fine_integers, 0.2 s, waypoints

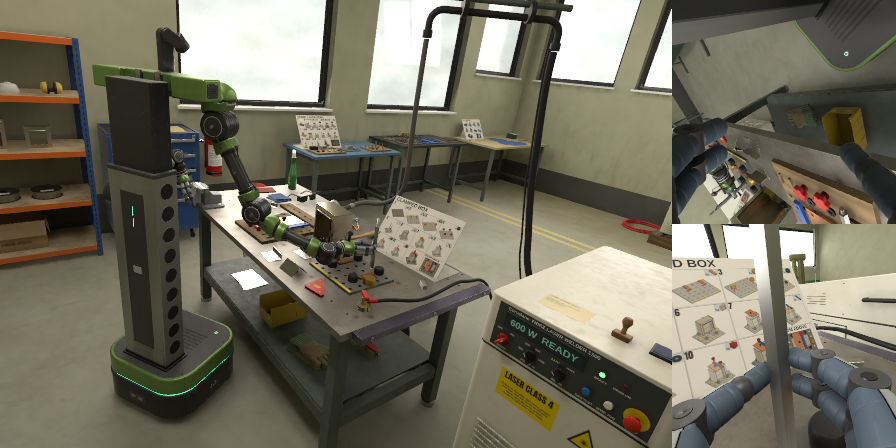R 351 -846 870, 55 -83 1, -83 -55 1, 10, tips 0 -17 144, 12 10 146, -12 10 146. L 251 97 903, -31 -66 -69, 68 35 -64, 89, tips 0 54 145, 12 -53 147, -12 -53 147. Base. Camera -1273 -1316 1617, 86 35 -36, 41 -91 10
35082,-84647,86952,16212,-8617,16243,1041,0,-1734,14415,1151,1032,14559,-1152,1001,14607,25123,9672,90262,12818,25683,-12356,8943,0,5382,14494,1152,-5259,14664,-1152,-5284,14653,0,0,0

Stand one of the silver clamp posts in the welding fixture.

35085,-84621,87312,16228,-8624,16231,0,0,916,13171,1151,-1520,13086,-1151,-1594,13185,25147,9644,90265,12815,25681,-12371,8930,0,5368,14495,1151,-5304,14667,-1152,-5305,14659,-6,-11,-3
